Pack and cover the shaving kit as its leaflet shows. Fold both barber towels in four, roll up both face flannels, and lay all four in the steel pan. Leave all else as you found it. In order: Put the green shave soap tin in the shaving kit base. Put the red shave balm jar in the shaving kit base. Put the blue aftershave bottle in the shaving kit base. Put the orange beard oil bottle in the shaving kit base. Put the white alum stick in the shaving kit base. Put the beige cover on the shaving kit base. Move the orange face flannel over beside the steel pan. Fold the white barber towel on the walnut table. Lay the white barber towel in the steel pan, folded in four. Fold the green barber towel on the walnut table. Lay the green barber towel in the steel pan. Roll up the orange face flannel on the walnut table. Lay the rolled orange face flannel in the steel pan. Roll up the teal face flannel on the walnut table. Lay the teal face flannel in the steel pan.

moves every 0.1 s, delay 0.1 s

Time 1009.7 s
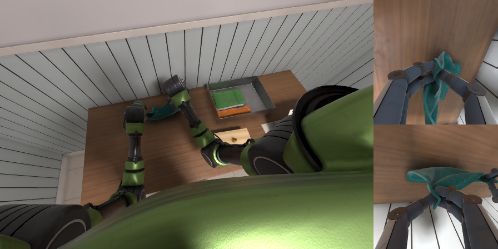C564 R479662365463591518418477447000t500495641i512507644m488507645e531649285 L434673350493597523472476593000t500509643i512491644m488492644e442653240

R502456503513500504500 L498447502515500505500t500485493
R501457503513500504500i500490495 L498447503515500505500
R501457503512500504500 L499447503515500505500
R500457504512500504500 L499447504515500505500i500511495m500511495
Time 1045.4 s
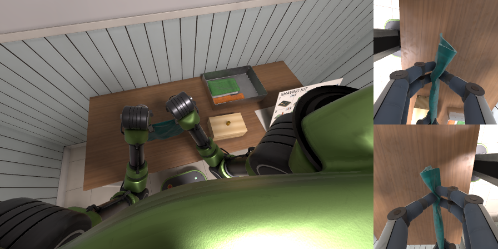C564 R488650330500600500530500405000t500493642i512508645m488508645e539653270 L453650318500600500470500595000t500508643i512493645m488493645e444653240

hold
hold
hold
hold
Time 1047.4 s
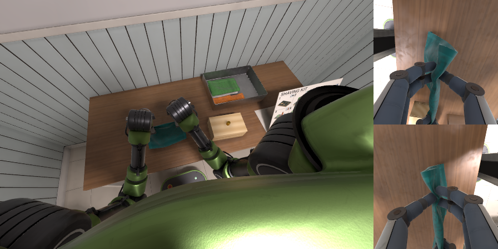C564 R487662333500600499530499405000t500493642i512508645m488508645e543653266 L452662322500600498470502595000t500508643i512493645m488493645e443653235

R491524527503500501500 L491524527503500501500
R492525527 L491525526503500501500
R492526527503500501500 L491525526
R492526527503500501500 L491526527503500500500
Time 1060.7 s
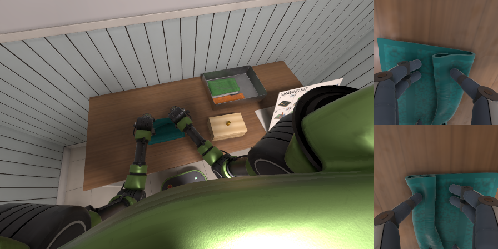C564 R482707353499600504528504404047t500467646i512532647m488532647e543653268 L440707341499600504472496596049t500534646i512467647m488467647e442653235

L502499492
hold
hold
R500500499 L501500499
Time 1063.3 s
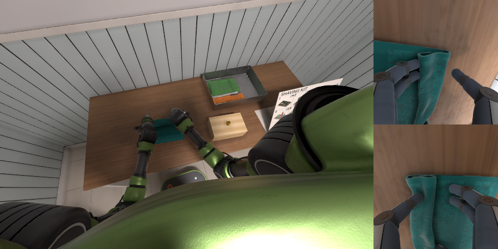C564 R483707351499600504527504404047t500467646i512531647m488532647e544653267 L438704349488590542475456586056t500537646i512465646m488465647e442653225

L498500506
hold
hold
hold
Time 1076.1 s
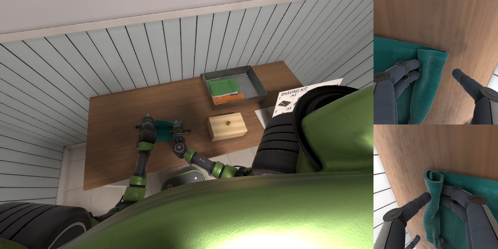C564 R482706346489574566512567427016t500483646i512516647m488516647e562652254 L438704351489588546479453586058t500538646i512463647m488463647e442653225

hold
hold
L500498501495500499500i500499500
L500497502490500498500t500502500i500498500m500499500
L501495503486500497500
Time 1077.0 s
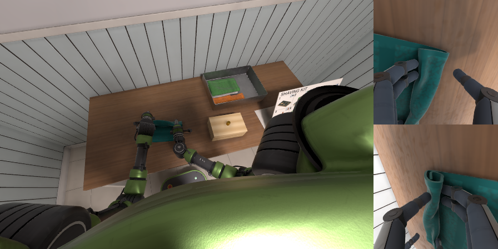C564 R482706346489574566512567427016t500483646i512516647m488516647e562652254 L438703352493595530477469592061t500540646i512461647m488461647e442653233

L500501504479500495500
L500503504477500494500
L501504505476501494500
L501504505476500494500
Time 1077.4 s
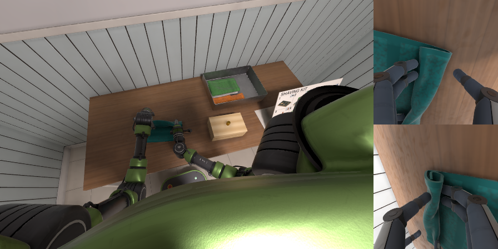C564 R482706346489574566512567427016t500483646i512516647m488516647e562652254 L439704353498600509476491597062t500540646i512461647m488461647e442652245

L500504505476500494500
L500505505476500494500
L500504504477500494500t500499500i500501500m500501500
L500503502484500496500t500496500i500503500m500503500
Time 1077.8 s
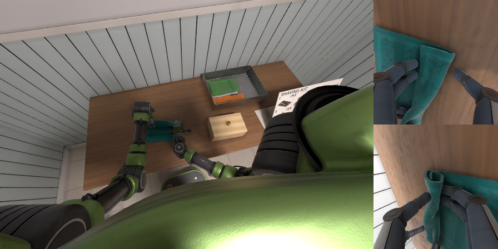C564 R482706346489574566512567427016t500483646i512516647m488516647e562652254 L439706354505598479477521595062t500540646i512461647m488461647e441647264

Lt500497500
R500499498 L500501499498500500500
L501501497501500500500t500494499i500505499m500505499
Lt500491498i500507499m500507499
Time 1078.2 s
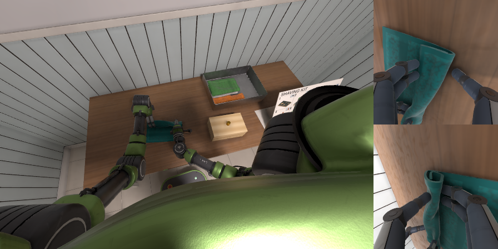C564 R482706346489574566512567427016t500483646i512516647m488516647e562652254 L439706354507595469478531592057t500537646i512463647m488463647e441645268

L501501498502500500500t500493499i500505499m500505499
L500501499502500501500t500493499i500507500m500507500
L500501498502500501500t500493499i500507499m500507499
L500501498502500501500t500493499m500507499
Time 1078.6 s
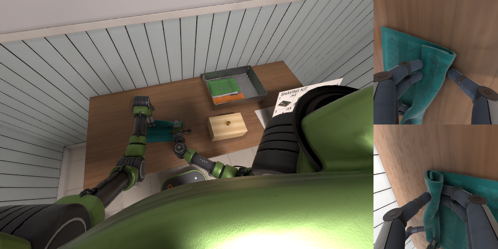C564 R482706346489574566512567427016t500483646i512516647m488516647e562652254 L439707354507596471477529593041t500528644i512471646m488471646e441645267

L501501498502500500500t500494499i500506499m500506499
L501501498502500500500t500495500i500505500m500505500
L500501498502500500500t500496500i500505500m500505500
L500501498502500501500t500496500i500504500m500504500
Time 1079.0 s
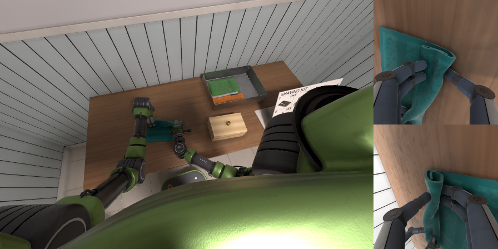C564 R482706346489574566512567427016t500483646i512516647m488516647e562652254 L439708354507596473477528593028t500522643i512477645m488477645e441646266

L500501498502500501500t500496500i500504500m500504500
L501501498502500501500t500496500i500504500m500504500
L500501498503500500500t500496500i500504500m500504500
L500500498503500500500t500496499i500505499m500504499
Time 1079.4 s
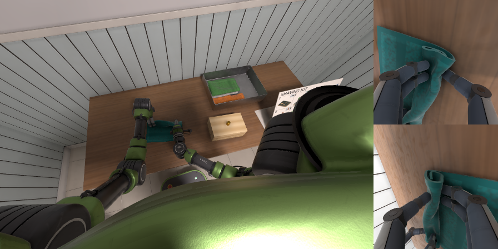C564 R482706346489574566512567427016t500483646i512516647m488516647e562652254 L439708353506597475477526594019t500517643i512481645m488481645e442647264

L500499498503500501500t500496499m500504499
L500499498503500501500i500504499m500504499
L500499498503500501500
L500499498503500501500t500498500i500503500m500504500
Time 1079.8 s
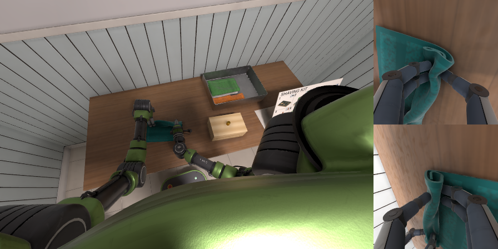C564 R482706346489574566512567427016t500483646i512516647m488516647e562652254 L439708353505597478477523595012t500513643i512485645m488484645e442647262

L501499498503500501500t500498500i500503500
Lt500498500i500503500
Lt500497499i500504499m500503499
Lm500504499
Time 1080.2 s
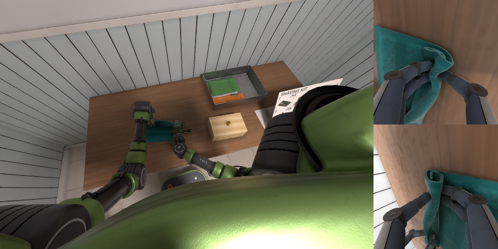C564 R482706346489574566512567427016t500483646i512516647m488516647e562652254 L439708353504598481477520595009t500512643i512486645m488486645e442648260

hold
hold
L500498499504501501500i500503500
L500497498507501501500t500497500
L500496496510501502500
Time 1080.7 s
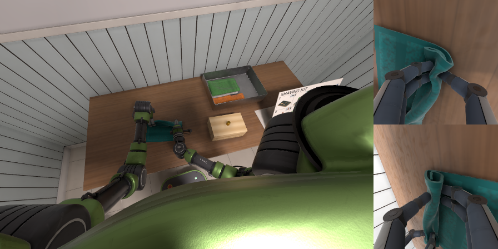C564 R482706346489574566512567427016t500483646i512516647m488516647e562652254 L439708353504598483477518596007t500511643i512488645m488488645e442649258

L501495496511501502500i500503499m500503499
L501495494512502503500t500497499i500504499m500504499
L501495493513502503500i500503500m500503500
L501495492514501503500t500499500i500501500m500501500
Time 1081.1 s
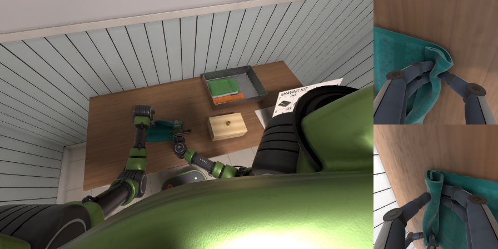C564 R482706346489574566512567427016t500483646i512516647m488516647e562652254 L440706352501600494478506597005t500511643i512489645m488489645e442651250

L501495492514501503500t500500501
L501495492515501503500t500501501m500500501
L501496491515501503500i500499500
L501497490516501504500
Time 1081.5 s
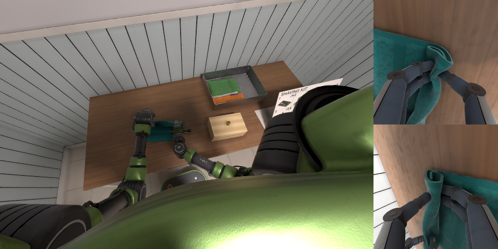C564 R482706346489574566512567427016t500483646i512516647m488516647e562652254 L440705351498599510480490597007t500512645i512488646m488488646e442653240

L502498489517501504500
L502498487518502504500t500501500
L502499487519502503500m500499500
L502498486519502503500
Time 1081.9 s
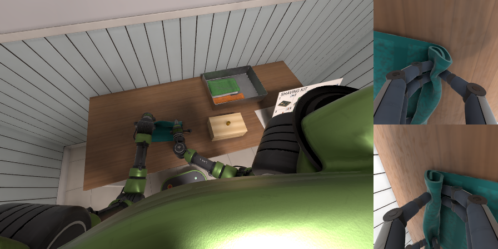C564 R482706346489574566512567427016t500483646i512516647m488516647e562652254 L440704348495597525481474595008t500513645i512487646m488488646e442653231

L502499486520501503500t500502500i500498500m500498500
L502499487520501504500t500502501i500498501m500497501
L502500487519502504500i500498501
L502501487516502503500m500498500
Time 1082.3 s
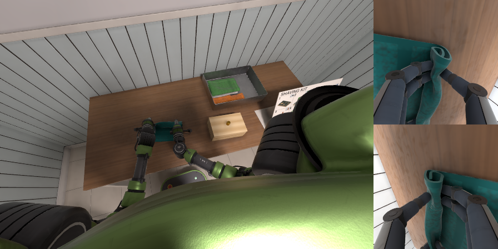C564 R482706346489574566512567427016t500483646i512516647m488516647e562652255 L440704345491588547484452586012t500515645i512486646m488486647e441652216

L503502487512502502500t500501500i500499500
L503503488510501502500
L503504488509501502500
L502504489509500502500
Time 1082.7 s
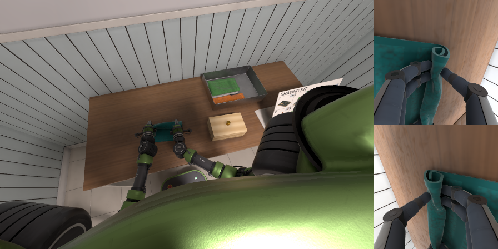C564 R482706346489574566512567427016t500483646i512516647m488516647e562652255 L441704341490581558486441580014t500516646i512485647m488485647e440651211

L503504489508500501500
L503502492506500501500
hold
L501500498502500500500
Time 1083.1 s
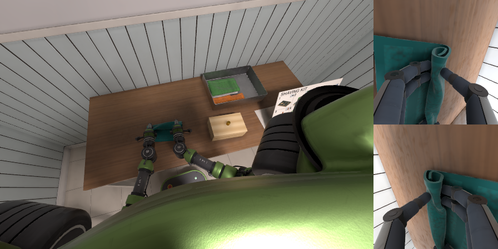C564 R482706346489574566512567427016t500483646i512516647m488516647e562652255 L441706338489575565488434574015t500517646i512485647m488485646e439650207

hold
hold
hold
hold
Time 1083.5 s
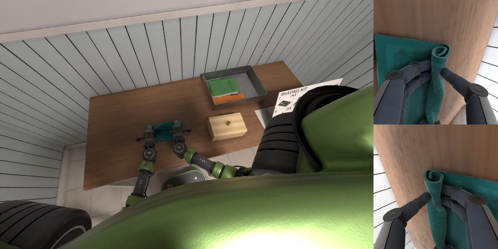C564 R482706346489574566512567427016t500483646i512516647m488516647e562652255 L442706338489574566487433573015t500517646i512485647m488485646e439650207

R501499498495500499500t500499500i500501500m500501500 L500499498496500499500t500501500i500499500m500498500
R501499497491500498500t500498500i500502500m500502500 L500499497491500499500t500502500i500497500m500497500
R501499496487500498500 L500498496487500498500
R501499495485500498500t500498500i500502500 L501498496485500497500t500502500
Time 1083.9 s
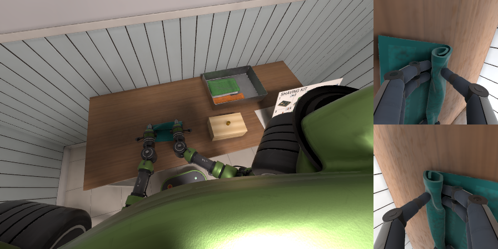C564 R483706345490579561513561422019t500482646i512517647m488518647e562652254 L441706338489579560486439578019t500518646i512483647m488483646e439651207

R501499495483500498500t500498500m500501500 L502499495483501497500t500502500i500498500m500498500
R501499495483500497500t500498500i500502500m500502500 L503500495483501497500t500503500i500498500m500498500
R500499494484499497500t500498500 L504500494483501497500i500498500m500498500
R500499493485499497500i500502500 L503500493484501497500t500502500i500498500m500498500
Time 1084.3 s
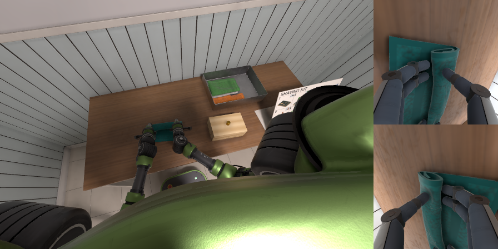C564 R483706344492588547514548413022t500480646i512519647m488519647e561652254 L441706336491588548485452586023t500520646i512481647m488481647e440651209

R501499493486499498500t500498500i500502500m500502500 L503500492485501497500t500502500i500498500m500498500
R501500493486500498500 L503500492486501497500t500502500i500498500m500498500
R501500493486500498500t500497500i500502500m500503500 L503499493487501498500t500502500i500498500m500498500
R501500493486500498500t500498500m500502500 L502500493487501498500t500502500i500498500m500498500
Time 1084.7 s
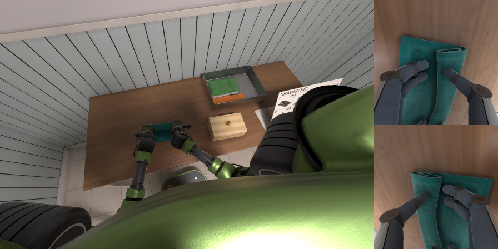C564 R483706342494594533515534407026t500478646i512521647m488521647e558652255 L442706334494594533484467593027t500523646i512479647m488479647e441652213

R501500493489500498500t500498500i500503500m500502500 L502500492488500498500i500498500m500498500
R502499492491500498500 L502500491491500498500t500502500i500498500m500498500
R502499491494500499500t500498500i500503500m500502500 L502500490493500499500i500498500m500498500
R502499490495500499500 L502499490495500499500t500502500i500498500m500498500
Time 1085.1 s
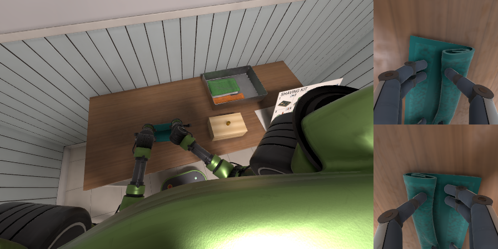C564 R484706339496598521516522404031t500476646i512524647m488523647e556653256 L443707331496598521484478596031t500525646i512477647m488477647e441652216

R502500489495500499500t500498500i500502500m500503500 L502499490495500499500i500498500m500498500
R502500490495500499500 L502499490495500499500
R501500492
L501500495
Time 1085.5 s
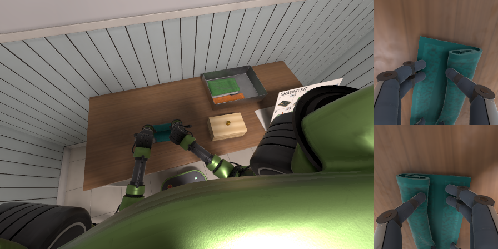C564 R484706336497599516516516403035t500473646i512526647m488526647e556653256 L443706328497599516484484597035t500526646i512475647m488475647e441652216

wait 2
R501499499
L500499499
Rt500499500i500501500 Lt500501500i500499500m500499500
R501497499504500501500 L500496499504500501500
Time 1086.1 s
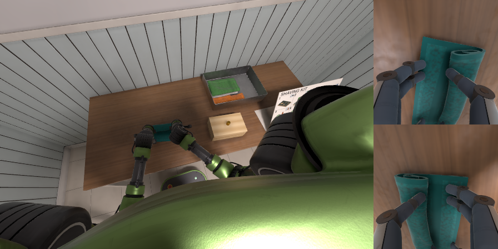C564 R484706335497599515516515403035t500473646i512526647m488526647e556653256 L443707327498599515484485598035t500527646i512474647m488474647e441652216

R500493498509500502500t500498500m500501500 L500493499509500502500t500502500i500498500m500498500
R500490498513500502500i500501500 L501490498513500502500
R500488498514500503500 L501488498515500502500t500502500
R500490500510500502500t500499500i500502500m500502500 L501490501i500499500m500499500
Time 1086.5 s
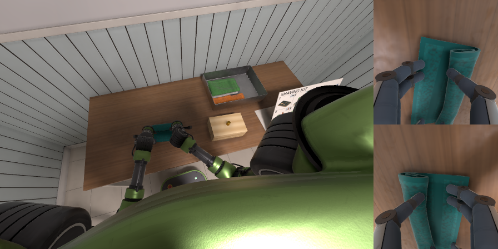C564 R484704335496597526516526405038t500471646i512527647m488527647e560652254 L443704327496597526484474595039t500529646i512473647m488473647e440651210

R499493504504501501500 L500493507504499501500t500502500i500498500m500498500
R498495508499502500500t500498499i500502499m500502499 L499495512498498500500
R497496510495502499500 L498496514495497499500i500498500m500498500
R497497510494502499500t500498500i500502500m500502500 L498497514494497499500t500502500i500498500m500498500
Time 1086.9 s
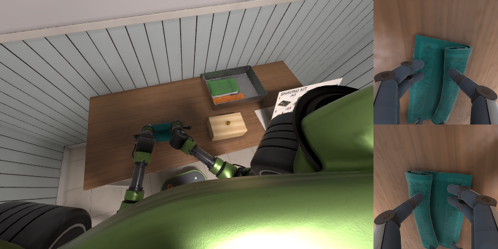C564 R484702337495596529514529405041t500470645i512528647m488529647e560652255 L443702330495596528483471594042t500530646i512471647m488471647e440651211

R497497509494502499500t500498500i500503500m500503500 L498496514494498499500
R498496509494503499500t500498500 L499496513494498499500t500502500i500498500m500498500
R498496509494502499500t500498500i500503500m500503500 L499496513494498499500
R498497511491502499500t500496500i500504500m500504500 L499497514491498498500t500504500i500496500m500496500
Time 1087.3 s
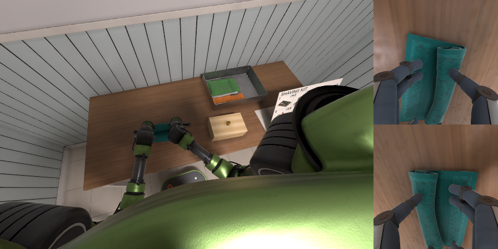C564 R483701340497598521512522403046t500468645i512531647m488531647e554653258 L442701335496598521480479596046t500532646i512469647m488469647e441653220

R497499514488501498500t500497500i500503500m500502500 L498500516488499497500t500502500i500498500m500498500
R498501516485501498500t500494500i500505500m500505500 L496501517486499497500t500506500i500494500m500494500
R498502518484500498500t500497500i500502500m500503500 L496502518484500497500t500502500i500498500m500498500
R498503518483500498500t500494500i500506500m500507500 L496502518484500497500t500507500i500493500m500493500
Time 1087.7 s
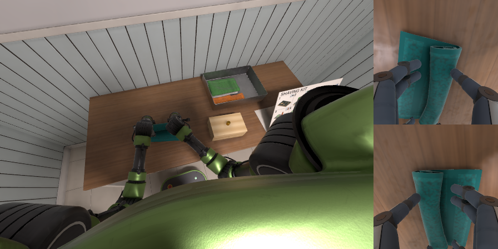C564 R482702344499600509511509401054t500464645i512535647m488535647e549653262 L442702339498600509478490597053t500536646i512466647m488465647e442653229

R498502518484500498500i500505500 L496501517484500496500
R499501513488500499500 L497500513488500497500
R500500508493500499500
R500499502
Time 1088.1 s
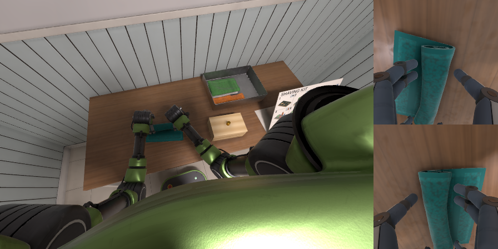C564 R482703349501600492511492401064t500459645i512540647m488540647e540653271 L441703344502600493478508597064t500541646i512460647m488460647e442652244

L500499499499500500500
hold
hold
R500502501495500500500m500499500 L500502501495500499500
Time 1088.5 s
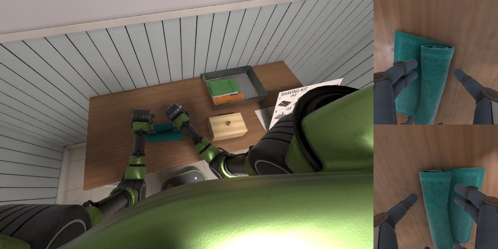C564 R481702349501600492511492401064t500459645i512540647m488540647e540653272 L441702344502600492478508597065t500541646i512460647m488460647e442652245

R499505502490500499500t500501500i500499500 L500504502490500498500t500499500i500501500m500501500
R498506503486500499500 L500506503487500497500t500496499i500503499m500503499
R498507504485500498500 L499507503485500497500t500498500i500501500m500501500
R499507504484500498500t500504500i500497500m500497500 L499507503485500496500t500497500i500503500m500503500
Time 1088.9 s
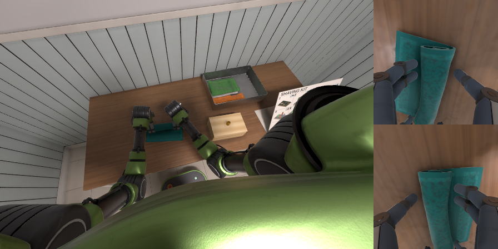C564 R481704350502598479511479403063t500459645i512540647m488540647e536651277 L440704344504598480479520596061t500539645i512462646m488462646e442650252

R499507503485500498500t500503500i500497500 L500507502485500497500t500499500i500500501m500500501
R499505501t500503500 L500505501t500496500i500503500m500503500
Rt500503500i500497500m500497500 L500503499495500499500i500503500m500503500
R500502498499500500500i500498500m500498500 L500501498
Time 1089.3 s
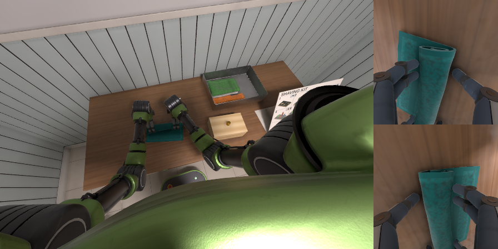C565 R481706350504594467510467406057t500463645i512537647m488537647e532650282 L440706345507594468479533592056t500536646i512464647m488463647e442648259

R500500498501500501500t500506499i500495499m500495499 L501501497501500500500t500494499i500505499m500505499
R500501497502500501500t500500501i500499500m500499500 L501501497502500500500t500491498i500507499m500507499
R500501498502500500500t500503500i500497500m500497500 Lt500494499i500505499m500505499
R500501498503500500500t500502500i500497500m500497500 L500501499502500500500t500492498i500507499m500507499
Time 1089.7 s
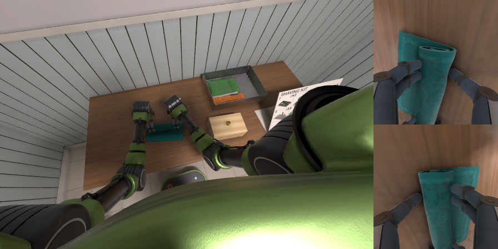C564 R481707350503595468511468406052t500466646i512534646m488534646e533650282 L441707344507595469480532593042t500529644i512469646m488469646e442649259

Rt500505500i500495500m500495500 L500501499502500501500t500494499i500507499m500507499
R501501498502500500500t500505500i500495500m500495500 L500501498502500501500t500494500
R501501498502500500500t500504500i500495500m500495500 L501501498502500501500t500495500i500505500m500505500
R501501498502500500500t500505500i500495500m500495500 L501501498502500500500t500495500i500505500m500505500
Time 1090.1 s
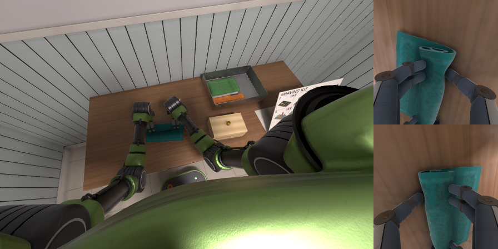C564 R481707350503595470511470405042t500470645i512529646m488530646e533650281 L440707344506595470479530593031t500523644i512475645m488475645e442649258

R501501498502500500500t500505500i500496500m500495500 L501501498503500500500t500495499i500505500m500505500
R500501498502500501500t500505500i500496500m500495500 Li500505500m500505500
R500501498502500501500t500505500i500496500m500496500 L500501498502500501500t500496500i500504500m500504500
R500501498502500501500i500496500m500496500 L500501498502500501500t500496500i500504500m500504500
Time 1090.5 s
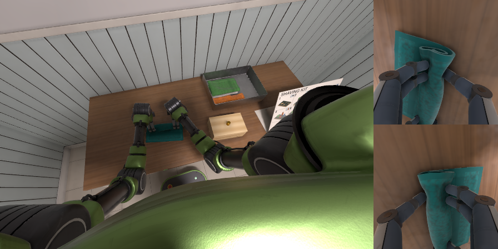C564 R481708349503596472511472405031t500476645i512525646m488524646e534651280 L441708344506596473479528594021t500518643i512481645m488480645e442649256

R501500498502500500500t500504500i500496500m500496500 L501501497502500501500t500496500m500504500
R501500498503500500500i500496500m500496500 L501500498503500500500t500496499i500504499m500504499
R501499498504500500500t500503499i500498500m500498500 L501499498504500501500i500504499m500504499
R500499498505500500500t500506498i500496499m500496499 L500498499505500501500t500497499i500504499m500504499
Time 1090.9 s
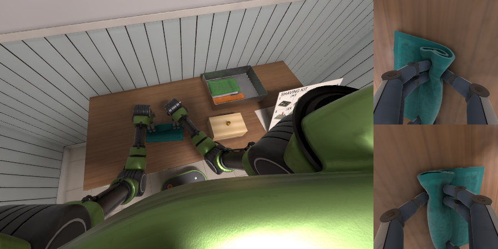C564 R481708349503597475511474404024t500480645i512521646m488520646e535651279 L441708344505597475479525594014t500514643i512483645m488483645e442650254

R500498498505500501500t500509497i500494498m500494498 L500498498504500501500
L500499498503500501500i500503500
Ri500495499 Li500503500m500503500
Rt500503499i500496499m500497499 Lt500497500
